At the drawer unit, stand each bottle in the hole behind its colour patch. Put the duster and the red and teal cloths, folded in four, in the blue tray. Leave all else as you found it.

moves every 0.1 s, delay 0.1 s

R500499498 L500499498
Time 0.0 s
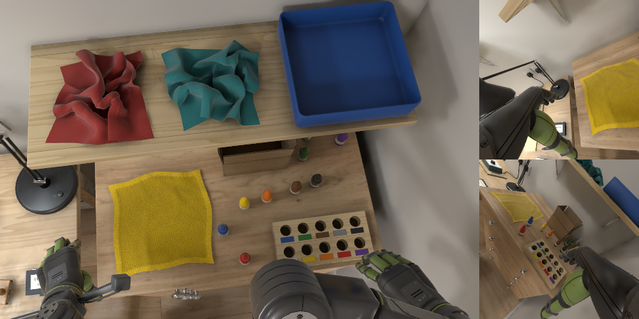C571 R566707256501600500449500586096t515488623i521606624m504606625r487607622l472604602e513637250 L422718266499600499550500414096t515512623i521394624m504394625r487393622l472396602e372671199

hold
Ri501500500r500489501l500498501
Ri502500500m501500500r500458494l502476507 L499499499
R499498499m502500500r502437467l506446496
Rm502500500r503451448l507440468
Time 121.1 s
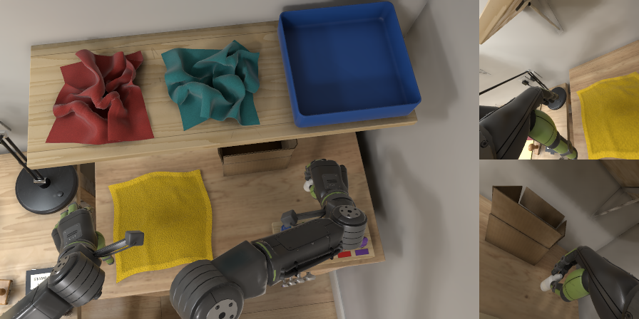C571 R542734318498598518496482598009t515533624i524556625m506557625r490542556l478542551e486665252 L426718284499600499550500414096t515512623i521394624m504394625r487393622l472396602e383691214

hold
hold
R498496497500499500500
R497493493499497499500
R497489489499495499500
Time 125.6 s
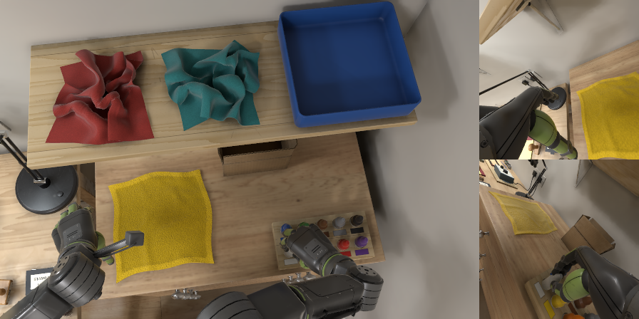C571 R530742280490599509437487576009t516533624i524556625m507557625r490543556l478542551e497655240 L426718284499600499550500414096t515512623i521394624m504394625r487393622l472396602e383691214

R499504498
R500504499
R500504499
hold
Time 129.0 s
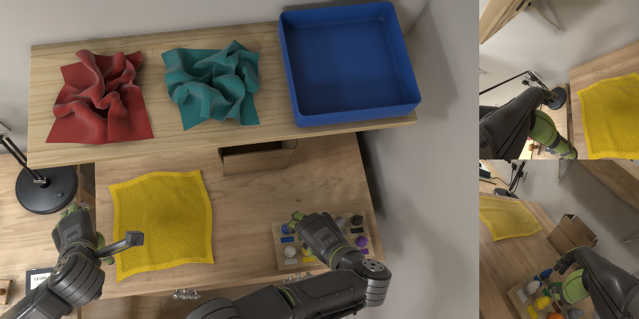C571 R534731286492599511451486586027t515526624i523568625m507568625r490540566l479539560e492655238 L426718284499600499550500414096t515512623i521394624m504394625r487393622l472396602e383691214

R511495518501514499500
R511495517501514499500
R511495517501515500500e495505507
R511496518501515500500e495506507
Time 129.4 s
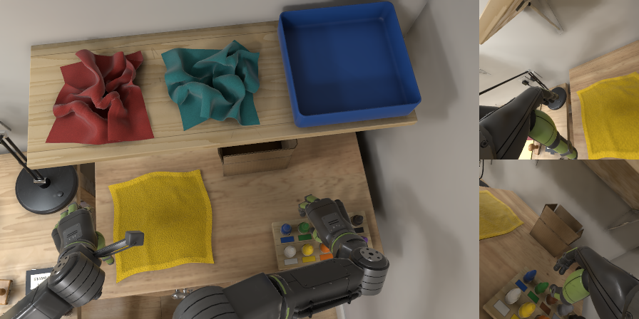C571 R539730295495599513470486594027t515526624i523568625m507568625r490540566l479539560e489658242 L426718284499600499550500414096t515512623i521394624m504394625r487393622l472396602e383691214

R512496519501514500500e496506508
R512496519501514500500e499504506
R513496520501514501500e502504507
R514497521502514502500e504505510
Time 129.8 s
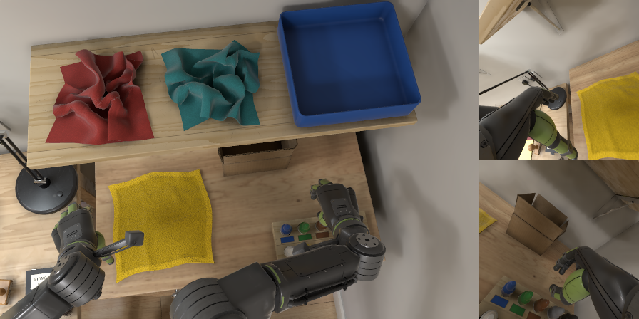C571 R545728304497599515491485598027t515526624i523568625m507568625r490540566l479539560e487660245 L426718284499600499550500414096t515512623i521394624m504394625r487393622l472396602e383691214

R515498521503513503500e507504509
R515498521503513503500e507504509
R515498522503514503500e504507511
R514497522503514502500e502509513
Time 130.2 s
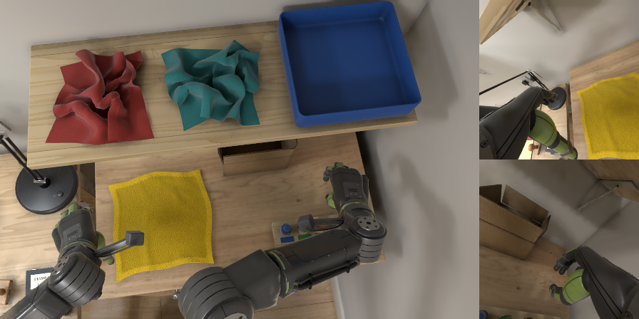C571 R551728314496598519512482598027t515526624i523568625m507568625r490540566l479539560e490662249 L426718284499600499550500414096t515512623i521394624m504394625r487393622l472396602e383691214

R514497522503514502500
R514497521502513503500
R514498520502513503500
R513498519503512502500
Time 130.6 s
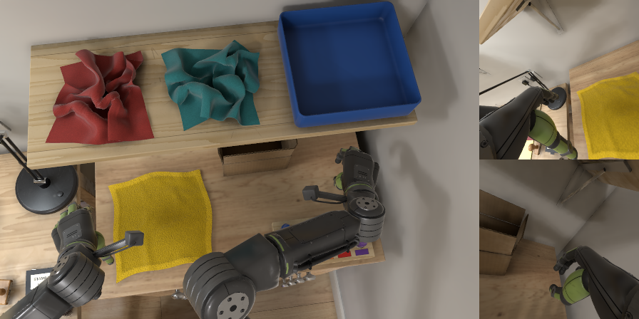C571 R557727324495597522532480593027t515526624i523568625m507568625r490540566l479539560e491666255 L426718284499600499550500414096t515512623i521394624m504394625r487393622l472396602e383691214

R510498515502510502500
R508497511502508501500
R505497507501505500500
R503498504501503500500
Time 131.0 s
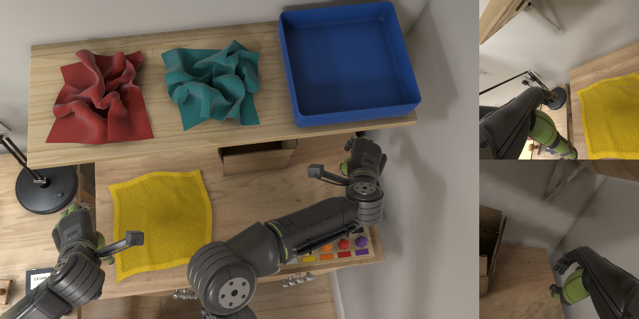C571 R562727331496597526545479587027t515526624i523568625m507568625r490540566l479539560e491670260 L426718284499600499550500414096t515512623i521394624m504394625r487393622l472396602e383691214

hold
hold
hold
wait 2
Re503496500
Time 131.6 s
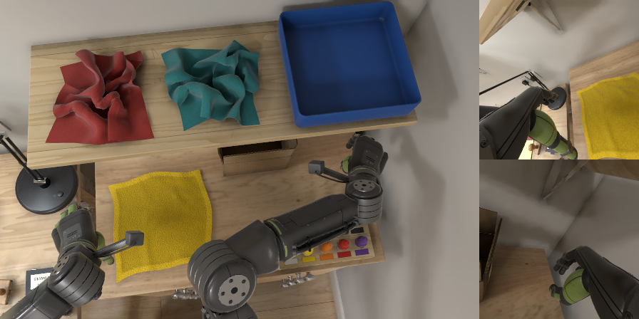C571 R562727332497596526546478586027t515526624i523568625m507568625r490540566l479539560e491671261 L426718284499600499550500414096t515512623i521394624m504394625r487393622l472396602e383691214

R500499499
Re502494502 Le499497501
Re502493503 Le498496502
Re502491504 L499499499e497494502
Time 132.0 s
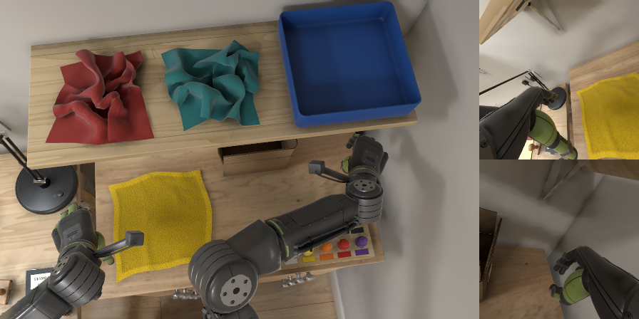C571 R562727332497596526546478586027t515526624i523568625m507568625r490540566l479539560e492669260 L426718284499600499550500414096t515512623i521394624m504394625r487393622l472396602e382690214

Re502492505 Le497494502
Re502491505 Le497493502
R499499498e502490505 Le497493502
Re502490506 Le497492502
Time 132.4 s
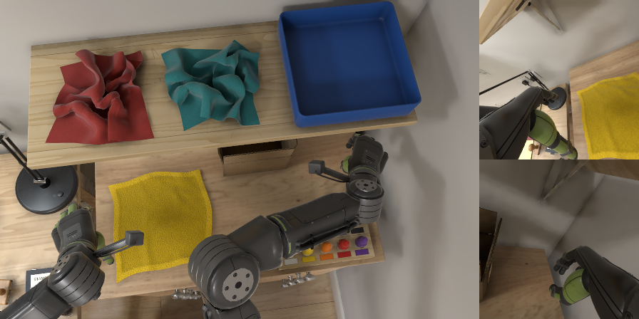C571 R562727332497596526546478586027t515526624i523568625m507568625r490540566l479539560e493665262 L426718284499600499550500414096t515512623i521394624m504394625r487393622l472396602e381687215

Re503489507 Le497491502
Re503489507 Le497491502
Re503489508 Le497491502
Re503490508 L500500499e498490503
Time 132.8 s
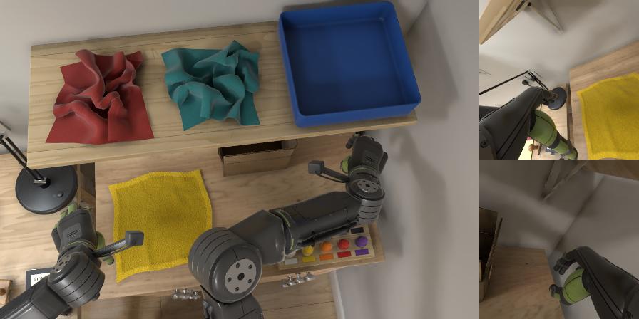C571 R562727332497596526546478586027t515526624i523568625m507568625r490540566l479539560e493660264 L426718284499600499550500414096t515512623i521394624m504394625r487393622l472396602e379683215

Re503490508 Le498490502
Re503491508 Le498491502
Re502492509 Le498491502
Re502492509 Le498490502
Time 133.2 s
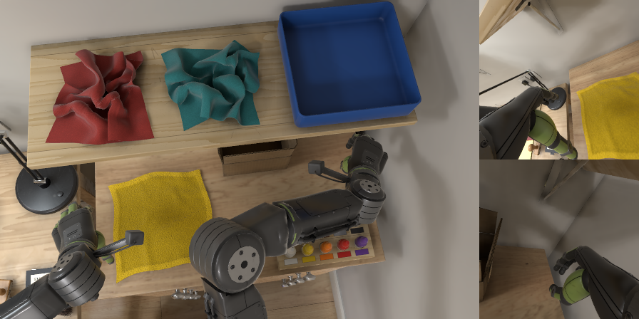C571 R562727332497597526546478586027t515526624i523568625m507568625r490540566l479539560e494655267 L426718284499600499550500414096t515512623i521394624m504394625r487393622l472396602e377679216

Re502492509 Le499490502
Re502493509 Le499491502
Re502493509 Le499491502
Re502493509 Le499490502
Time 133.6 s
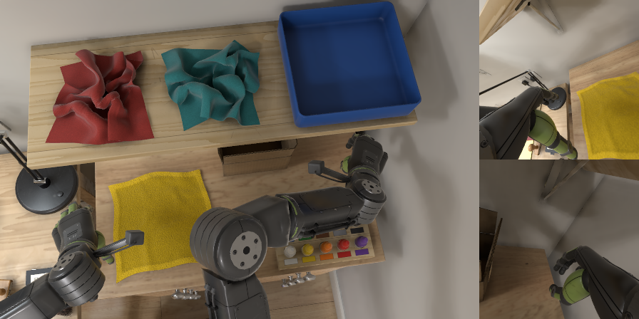C571 R562727332497596526546478586027t515526624i523568625m507568625r490540566l479539560e494652271 L426718284499600499550500414096t515512623i521394624m504394625r487393622l472396602e376675217

Re502494509 Le500489502
Re502495508 Le500489502
Re502495507 Le500491502
Re502495507 L500498499e500492502
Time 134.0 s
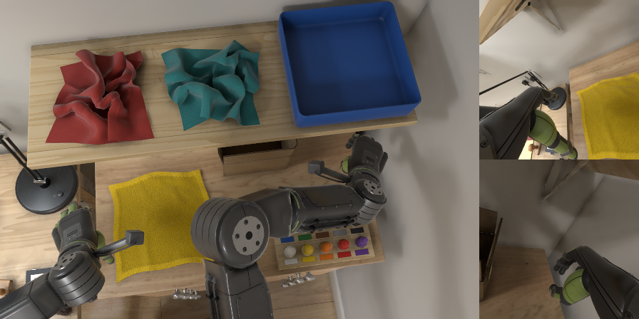C571 R562727332497596526546478586027t515526624i523568625m507568625r490540566l479539560e495649275 L426718284499600499550500414096t515512623i521394624m504394625r487393622l472396602e376670217

Re502495507 Le501491502
R500497499e502496506 Le501491502
Re501497505 Le501493501
Re501498504 Le501494501
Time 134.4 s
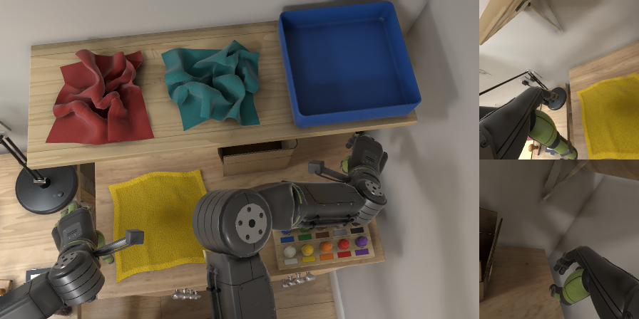C571 R562727332496596526546478586027t515526624i523568625m507568625r490540566l479539560e496646277 L426718284499600499550499413096t515512623i521394624m504394625r487393622l472396602e375666218

R499498498e501498503 Le501495501
R499498498e501499503 L500498498e501497501
Le501498501
hold
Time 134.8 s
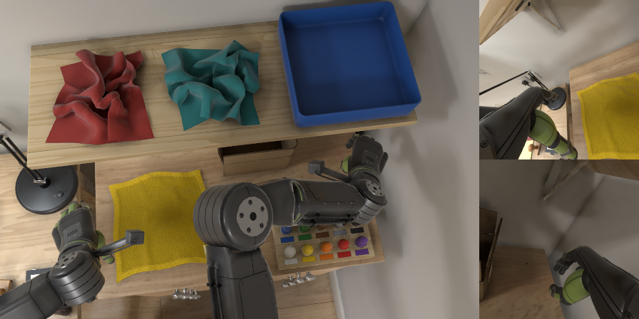C571 R562727332497596526546478586027t515526624i523568625m507568625r490540566l479539560e496645279 L426718284499600499550500413096t515512623i521394624m504394625r487393622l472396602e375664218

hold
hold
hold
hold
L499498499
